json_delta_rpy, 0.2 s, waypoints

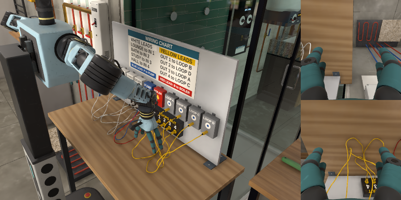R 260 -420 204, 5 0 -100, 0 100 0, 112, tips 19 -66 131, 19 66 131, -19 66 131, -19 -66 131. L 255 425 203, 4 0 -100, 0 100 0, 112, tips 19 66 131, 19 -66 131, -19 -66 131, -19 66 131. Base. Camera -268 -1089 884, 55 68 -49, 78 -62 1

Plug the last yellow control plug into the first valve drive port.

{"right": {"position": {"x": -6.6, "y": -5.0, "z": -0.2}, "rotation": {"roll": -0.2, "pitch": 0.3, "yaw": -0.1}, "thumb": {"thumb_x": 0.0, "thumb_y": 0.1, "thumb_z": 0.0}, "index": {"index_x": 0.0, "index_y": -0.9, "index_z": 0.4}, "middle": {"middle_x": 0.0, "middle_y": -0.9, "middle_z": 0.4}, "ring": {"ring_x": 0.0, "ring_y": 0.9, "ring_z": 0.4}}, "left": {"position": {"x": -0.4, "y": -0.2, "z": -0.2}, "rotation": {"roll": 0.1, "pitch": 0.1, "yaw": 0.0}, "thumb": {"thumb_x": 0.0, "thumb_y": -0.1, "thumb_z": 0.1}, "index": {"index_x": 0.0, "index_y": 0.8, "index_z": -0.2}, "middle": {"middle_x": 0.0, "middle_y": -0.3, "middle_z": -0.2}, "ring": {"ring_x": 0.0, "ring_y": 0.2, "ring_z": -0.2}}}
